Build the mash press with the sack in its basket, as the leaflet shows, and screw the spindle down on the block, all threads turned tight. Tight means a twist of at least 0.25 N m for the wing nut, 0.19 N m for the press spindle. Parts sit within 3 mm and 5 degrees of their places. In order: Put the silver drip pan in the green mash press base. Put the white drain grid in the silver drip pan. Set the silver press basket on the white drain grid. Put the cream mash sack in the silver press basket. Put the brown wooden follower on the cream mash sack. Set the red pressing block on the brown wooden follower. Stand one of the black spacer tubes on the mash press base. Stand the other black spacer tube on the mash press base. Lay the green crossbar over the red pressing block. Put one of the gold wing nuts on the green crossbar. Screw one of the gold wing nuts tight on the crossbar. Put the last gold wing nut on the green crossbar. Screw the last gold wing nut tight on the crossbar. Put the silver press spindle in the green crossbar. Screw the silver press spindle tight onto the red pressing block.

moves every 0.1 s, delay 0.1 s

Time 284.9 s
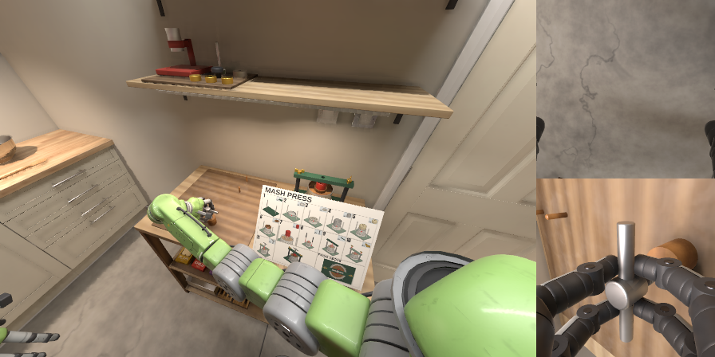C539 R433651382522574563476567430006t519490646i518512647m482511646r482489646e483610298 L341651273485596523597519484126t518574647i518426647m482426647r482574647e416625235 E480539

R504463500
R509462501500499500500
R521461507501498499500
R535461513501498498500
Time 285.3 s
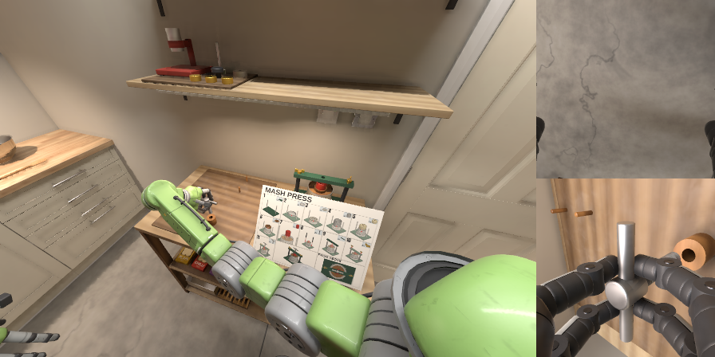C539 R435635383520574564477567429006t519490646i518512647m482511646r482489646e483608299 L341651273485596523597519484126t518574647i518426647m482426647r482574647e416625235 E480539

R545463516501498498500
R550467518502498498500
R553469519504499497500
R554471519505499496500
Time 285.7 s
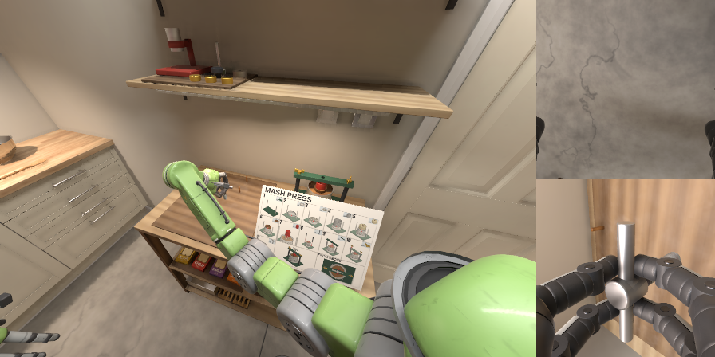C539 R454620391520572567482569430006t519490646i518512647m482511646r482489646e491612303 L341651273485596523597519484126t518574647i518426647m482426647r482574647e416625235 E480539

R555472518506499496500
R555473517507499496500
R556475515508499495500
R558477514508499495500
